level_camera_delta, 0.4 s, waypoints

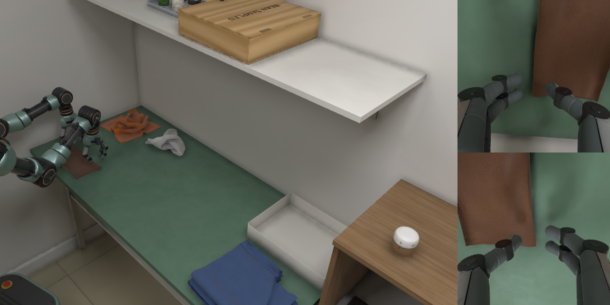R -553 1192 1605, -4 100 9, 70 -3 71, 30, tips 0 -24 145, 12 23 147, -12 23 147. L -688 1194 1739, 7 100 -1, -70 4 -71, 30, tips 0 24 145, 12 -23 146, -12 -23 146. Base. Camera 1243, 2 58 81, 100 -4 0

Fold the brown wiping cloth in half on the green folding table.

R500506500500500500501t500500500i500500500m500500500 L500506500500500500501t500500500i500500500m500499500 B500500500
